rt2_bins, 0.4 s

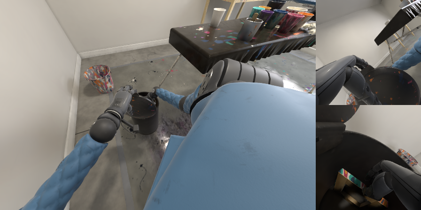R 582 -502 253, -3 11 -99, 97 22 -1, 20, tips 17 31 124, 25 68 125, 6 68 125, -14 67 121. L 514 -319 589, 17 -54 -82, -25 78 -57, 96, tips 17 13 122, 29 -102 124, 6 -107 125, -18 -107 121. Camera 272 -71 985, 24 -56 -79, -92 -39 0

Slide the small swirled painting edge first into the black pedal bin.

0 113 119 190 108 135 142 82 128 109 128 130 145 128 128 144 128 127 143 129 128 128 128 128 128 128 27 128 128 128 128 128 128 128 128 128 128 128 128
